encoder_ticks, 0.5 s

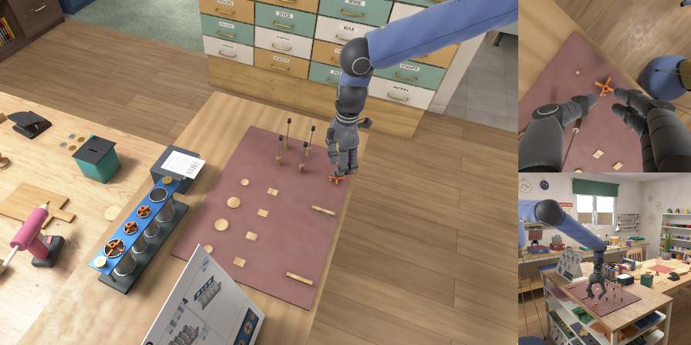R joints 89 62 -120 101 -63 -3 -20, 644 -493 83, -7 2 -100, -85 53 6, 26, tips 0 -25 177, 15 24 178, -15 23 178. Torso joints 947. Base. Camera 366 212 909, 41 -49 -77, -75 -66 2
3061,2748,688,3199,1336,2009,1825,26,0,-25,177,15,24,178,-15,23,178,947,0,0,2048

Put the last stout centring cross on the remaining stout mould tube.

3027,2734,687,3179,1361,1995,1825,26,0,-25,177,15,24,178,-15,23,178,948,0,0,2048
